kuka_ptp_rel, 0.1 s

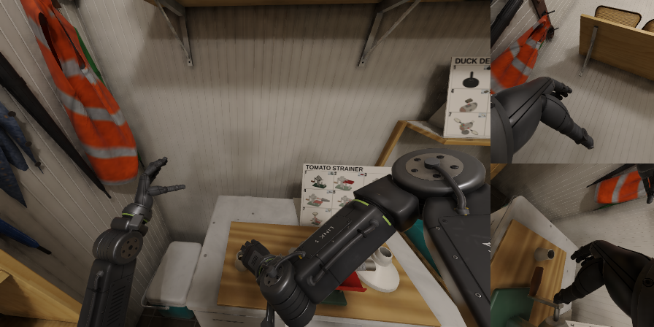R joints 104 18 -124 140 29 -77 71, 376 -19 202, 43 -30 -85, 54 84 -3, 71, tips 13 -1 105, 18 81 106, 3 83 106, -11 81 102, -23 82 89. L joints -1 14 13 133 34 -25 51, 509 244 400, 77 -63 0, -53 -65 -55, 81, tips 13 10 103, 18 -89 104, 3 -90 105, -11 -90 102, -24 -88 86. Torso joints 843. Base. Camera 142 7 683, 84 6 -54, 7 -100 0

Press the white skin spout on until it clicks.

R: PTP_REL {A1 0.96, A2 -7.79, A3 -5.05, A4 -3.03, A5 -3.76, A6 -0.92, A7 3.68}
R: GRIP(63.8)
R: SET_thumb({thumb_x -0.1, thumb_y 6.6, thumb_z 0.6})
R: SET_index({index_x 0.0, index_y -1.9, index_z 0.1})
R: SET_middle({middle_x 0.0, middle_y -1.6, middle_z 0.1})
L: PTP_REL {A1 0.04, A2 0.06, A3 0.13, A4 0.05, A5 0.12, A6 -0.11, A7 0.04}
